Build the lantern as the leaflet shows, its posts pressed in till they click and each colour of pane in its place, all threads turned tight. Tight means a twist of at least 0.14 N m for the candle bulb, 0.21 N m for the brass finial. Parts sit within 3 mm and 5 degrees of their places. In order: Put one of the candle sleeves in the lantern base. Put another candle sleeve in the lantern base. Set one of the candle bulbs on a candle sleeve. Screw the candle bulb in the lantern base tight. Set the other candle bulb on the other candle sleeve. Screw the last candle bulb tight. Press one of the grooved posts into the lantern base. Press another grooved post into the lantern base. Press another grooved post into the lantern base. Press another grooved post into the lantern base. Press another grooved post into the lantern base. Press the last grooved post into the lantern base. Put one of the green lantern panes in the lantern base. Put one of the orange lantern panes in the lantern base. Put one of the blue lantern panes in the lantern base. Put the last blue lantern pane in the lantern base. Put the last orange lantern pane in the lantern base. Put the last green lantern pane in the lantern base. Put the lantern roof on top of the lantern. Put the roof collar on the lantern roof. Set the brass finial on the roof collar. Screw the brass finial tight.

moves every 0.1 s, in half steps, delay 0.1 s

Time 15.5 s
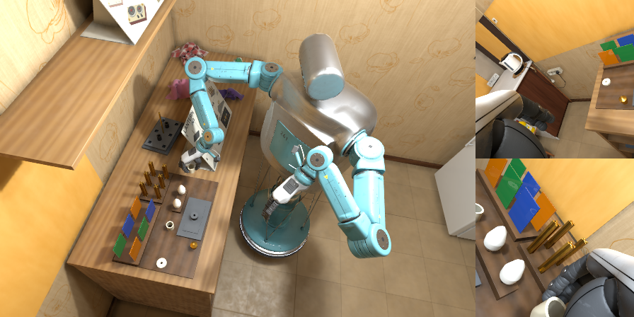C555 R467787439500600500402500478025t515526624i524565626m506566625e472704506 L549721364500600500577500564096t515512623i521394624m504394625e609705329

R410448534500504502500
R410450538500510502500t500510498
R414452544500516500500t500509498
R420454552500526500500
R428454556500534502500e510482526
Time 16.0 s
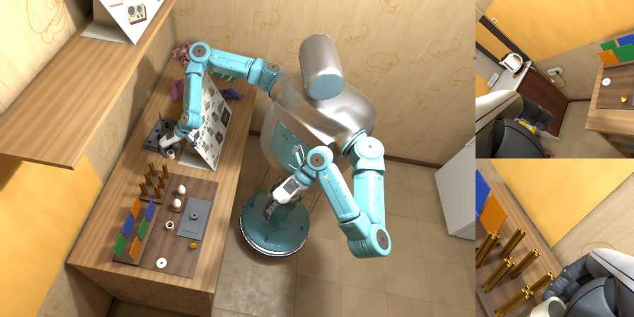C555 R442772450500600500401500487025t515526624i524565626m506566625e475697520 L549721364500600500577500564096t515512623i521394624m504394625e609705329

R438458562502538502500
R446460568502538500500
R456464574500538500500
R464466578500538502500
R474470584502538502500
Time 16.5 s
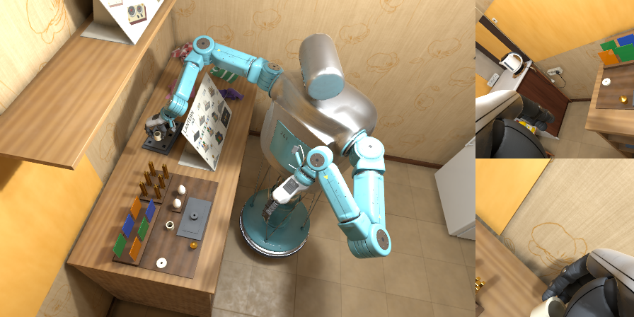C555 R427762467500600500402500520025t515526624i524565626m506566625e478694527 L549721364500600500577500564096t515512623i521394624m504394625e609705329

R482470590502538500500
R490474596500538500500
R498478598500538500500
R502486596502538500500t500511497
R504494590502538500500t500510498
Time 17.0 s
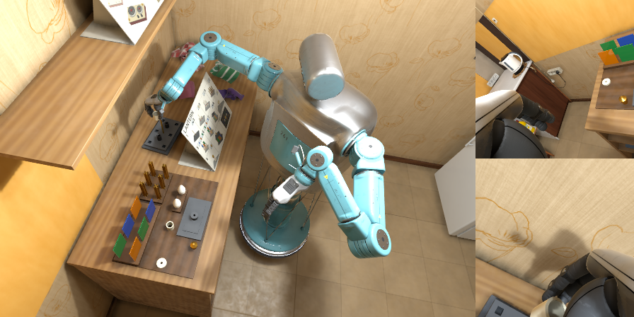C555 R424755491499600500414500552025t515526624i524565626m506566625e484696539 L549721364500600500577500564096t515512623i521394624m504394625e610705329

R502506582502538502500t500509498
R502518574500538500500
R504530564500538500500
R504542556502538500500
R502556548502538500500
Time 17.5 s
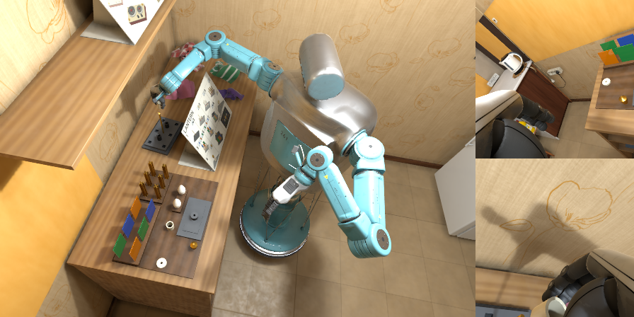C555 R425759511499600500437499578025t515526624i524565626m506566625e489698545 L549721364500600500577500564096t515512623i521394624m504394625e609705329

R500568538500536500500
R502584528500532500500
R502598520500524500500
R500602512500514500500t500511498i499495498
R500596506t500512497i499494498m500494498e474518462
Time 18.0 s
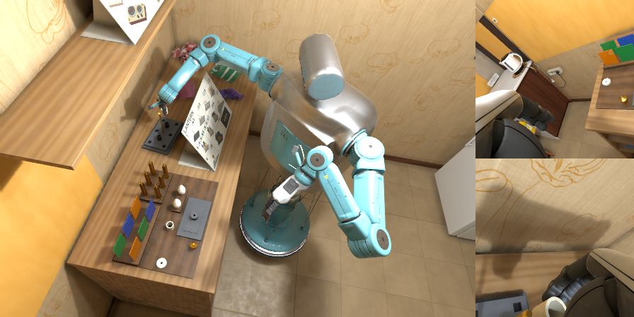C555 R426780519500600501461499592025t515526624i524565626m506566625e486701540 L549721364500600500577500564096t515512623i521394624m504394625e609705329

R500576500t500513497m500493498e480518468
R500552500t501513497e488516478
R500526500e496510490
Rt501511498i500495499m500494498e500506500
Rt501509498i500496499m501495498
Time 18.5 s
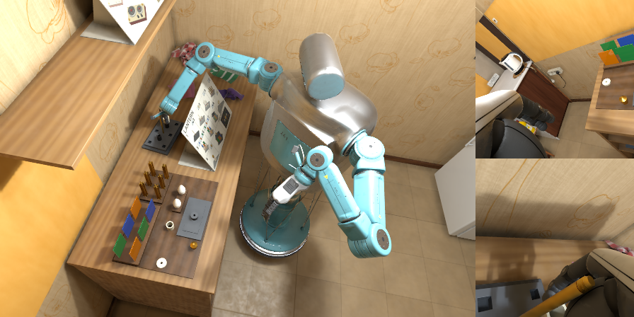C555 R425795520500600501462499592024t515526624i523564625m506566626e481705533 L549721364500600500577500564096t515512623i521394624m504394625e610705329

hold
Rm500495498
hold
hold
hold
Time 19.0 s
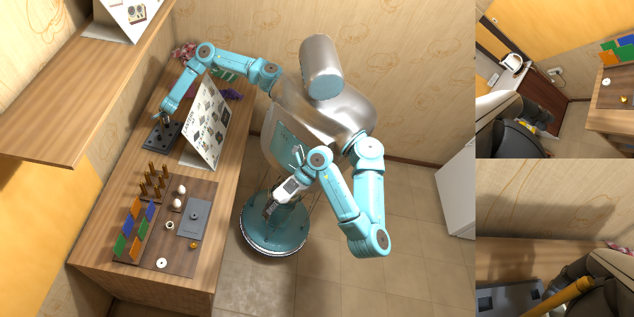C555 R425795519500600501461499592025t515525624i524564625m506566625e482705534 L549721364500600500577500564096t515512623i521394624m504394625e609705328

R502500502
hold
hold
hold
R496502500502500498500
R494504500
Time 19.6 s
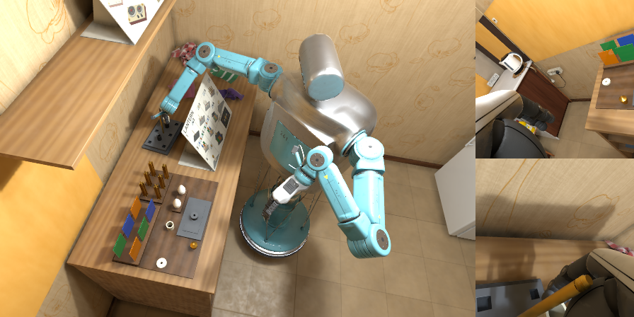C555 R426795520500600501461499592025t515525624i524564625m506566625e482705534 L549721364500600500577500564096t515512623i521394624m504394625e609705328

R496508500502500498500
R498512498
R500512500
R500512500
R500512500
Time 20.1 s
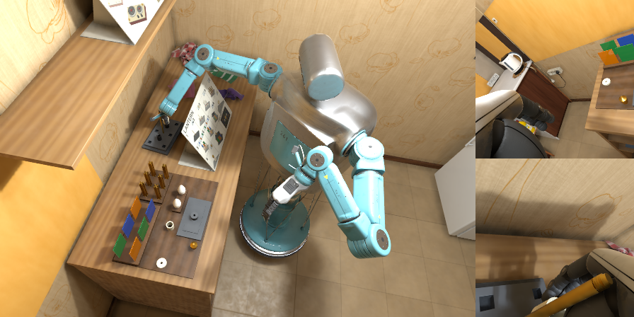C555 R425797520501600502461498592025t515525624i524564625m506566625e481706532 L549721364500600500577500564096t515512623i521394624m504394625e609705328

R500512500
R500510500
R500510500
hold
hold
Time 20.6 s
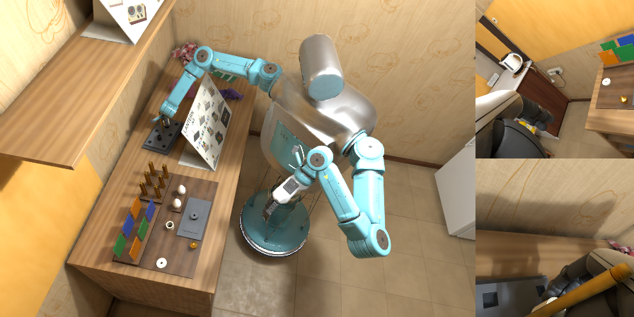C555 R425800520501600502461498592025t515525624i524564625m506566625e480707530 L549721364500600500577500564096t515512623i521394624m504394625e609705328

R500500500t502510498
hold
hold
R500508500
R500516500
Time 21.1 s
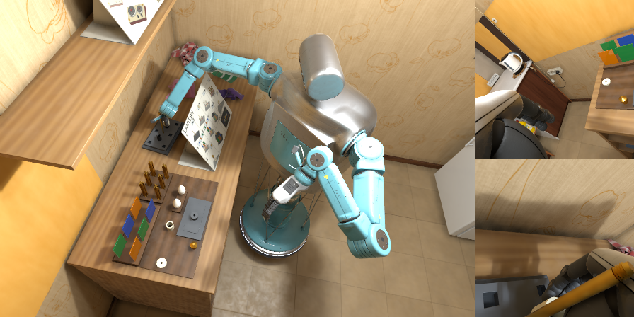C555 R425800520501600502461498592025t516525624i524564625m506566625e480708530 L549721364500600500577500564096t515512623i521394624m504394625e609705328

R500522500
R500520500
R500518498
R500514500
R500508500
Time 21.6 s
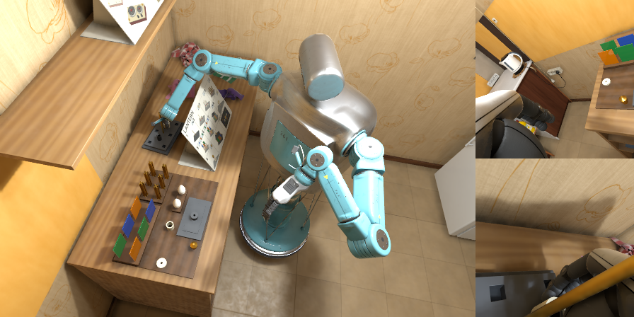C555 R425805520501600502461498592025t516525624i524564625m506566625e479710528 L549721364500600500577500564096t515512623i521394624m504394625e609705328

R500504500
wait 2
Rt500505499i499498499m500497499
Rt500499500i500499500m500499500
Ri500501500m500501500
R500498500t500499500i500502500m500502500
R500480500t500498500i500503500m500503500
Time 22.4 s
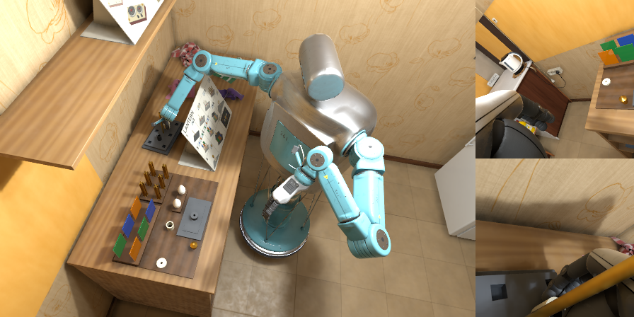C555 R425806520501600502461498592027t516524625i524565625m506567625e479710527 L549721364500600500577500564096t515512623i521394624m504394625e609705328

R500458500t500497500i500503500m500503500
R500428500t500491500i500509500m500508500
R500408500t500490500i500511500m500510500
R498394498t500493500e522462540
R498388494t500496500
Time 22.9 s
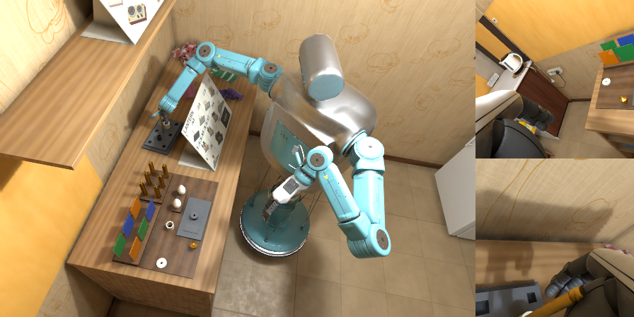C555 R425790520501600502461498592047t515515625i524576625m506577626e482705534 L549721364500600500577500564096t515512623i521394624m504394625e609705328

R498392476t499500500
R496404454t500501500
R494428424
R492452402
R490474390e458484422
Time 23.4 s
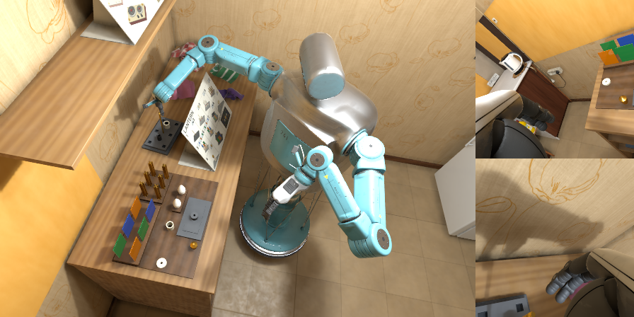C555 R424766508501600502461498592050t515514625i524579625m506579626e483699536 L549721364500600500577500564096t515512623i521394624m504394625e610705329

R490490386498500500500e460486414
R490502386498498500500
R492510386500494500500
R496514386500486500500
R500516386498476500500
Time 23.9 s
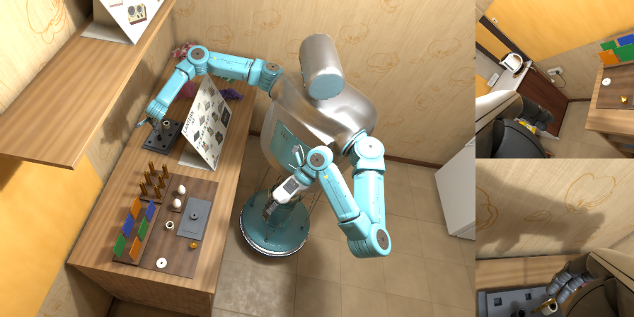C555 R421765479501600502459499591050t515514625i524579625m506579626e473697514 L549721364500600500577500564096t515512623i521394624m504394625e609705329

R502516392498468500500
R506516396498462500500e494502434
R510514400500460500500
R512512402500460500500
R516514404498460500500
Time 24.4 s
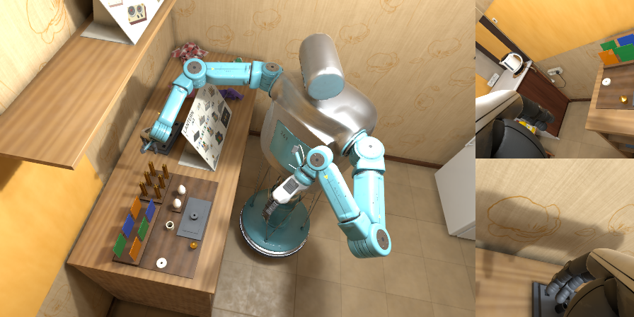C555 R422768454501600501436499577050t515514625i524579625m506579626e471699495 L549721364500600500577500564096t515512623i521394624m504394625e609705329

R520514404498460500500
R524514404498460500500e506504450
R526514404498460500500e508504448
R528514406498460500500e510504452
R532514406498460500500
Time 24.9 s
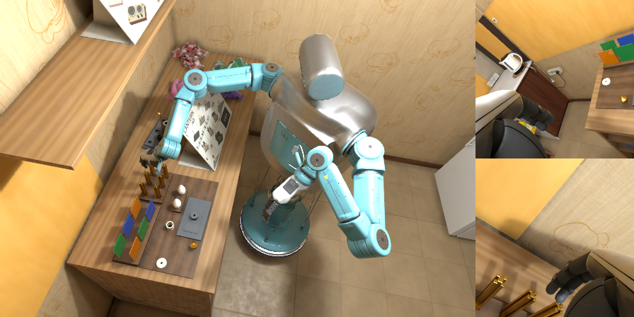C555 R428772428501600501413500549050t515514625i524579625m506579626e472701481 L549721364500600500577500564096t515512623i521394624m504394625e609705329

R536514408498460500500
R538516410498460502500
R536518416498460502500
R534520422498460500500e516510460
R532524428500460500500e518508464
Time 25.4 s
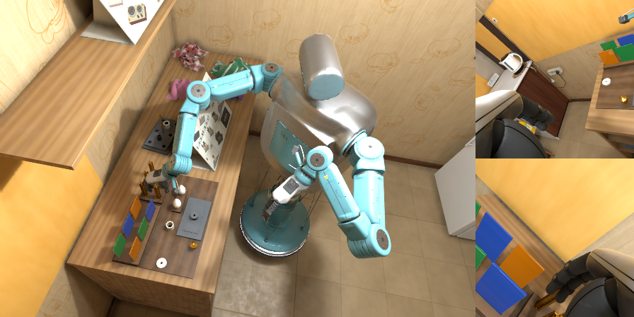C555 R437777403500600500401500511050t515514625i524579625m506579626e476704469 L549721364500600500577500564096t515512623i521394624m504394625e609705329

R528528434500460500500
R524532442498460500500
R522536448498460500500
R520540456498460500500
R516542460498460500500
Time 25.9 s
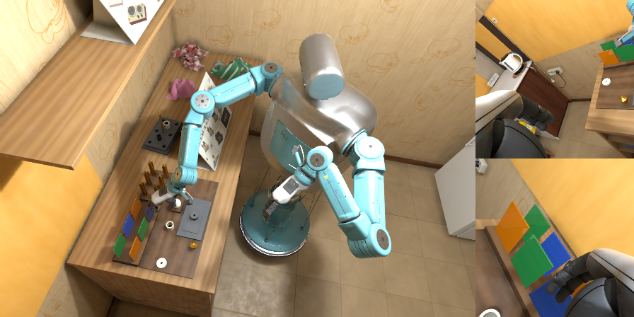C555 R444785387500600501403500475050t515514625i524579625m506579626e480708461 L549721364500600500577500564096t515512623i521394624m504394625e609705329

R514552466498460500500
R512560472500462500500
R508562482500472500500
R506554490498484500500
R502534496
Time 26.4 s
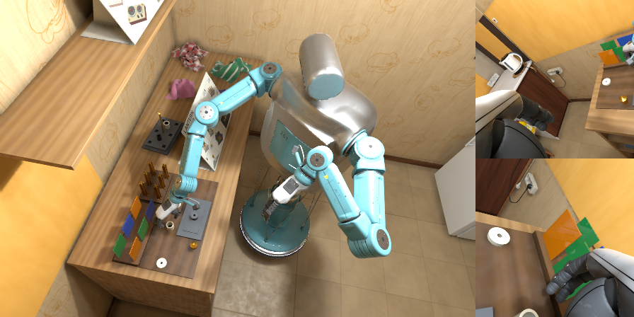C555 R447799380501600501415501447050t515514625i524579625m506579626e484718457 L549721364500600500577500564096t515512623i521394624m504394625e610705329

hold
hold
hold
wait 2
R498500500
hold
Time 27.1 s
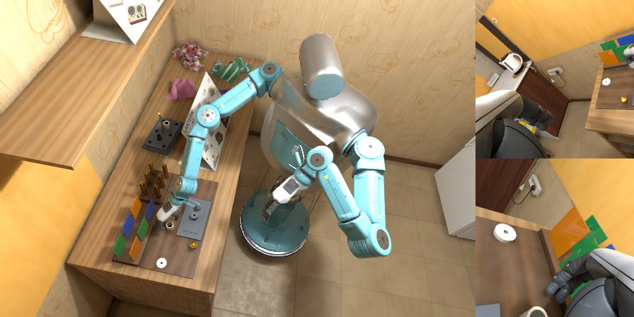C555 R447802379500600500416500446050t515514625i524579625m506579626e486721456 L549721364500600500577500564096t515512623i521394624m504394625e610705329

R500500498
hold
hold
hold
R500518502e506506492
R500536502
